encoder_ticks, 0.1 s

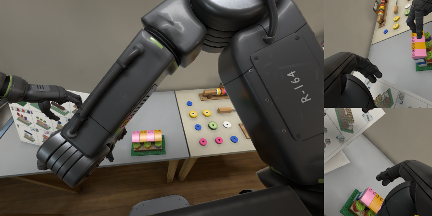R joints 125 -10 -104 121 83 -81 136, 318 106 221, 0 -1 -100, 100 -9 0, 80, tips 12 -7 104, 20 86 105, 5 85 105, -9 34 56, -18 33 50. L joints 133 76 -125 122 114 -56 -21, 424 239 268, 0 0 -100, -50 87 0, 54, tips 12 -6 104, 20 -73 105, 6 -73 105, -8 -34 55, -18 -33 50. Torso joints 672. Base. Head -10 50. Camera 128 -10 587, 63 -11 -77, -17 -98 0
3474,1938,861,3428,2995,1123,3590,80,12,-7,104,20,86,105,5,85,105,-9,34,56,-18,33,50,3564,2917,623,3435,3348,1409,1807,54,12,-6,104,20,-73,105,6,-73,105,-8,-34,55,-18,-33,50,672,0,0,2048,1934,2617

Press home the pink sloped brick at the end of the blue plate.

3474,1933,860,3426,2995,1125,3593,79,12,-7,104,20,86,105,5,85,105,-9,34,55,-17,33,50,3564,2917,624,3435,3348,1409,1807,54,12,-6,104,20,-73,105,6,-73,105,-8,-34,55,-18,-33,50,671,0,0,2048,1934,2617
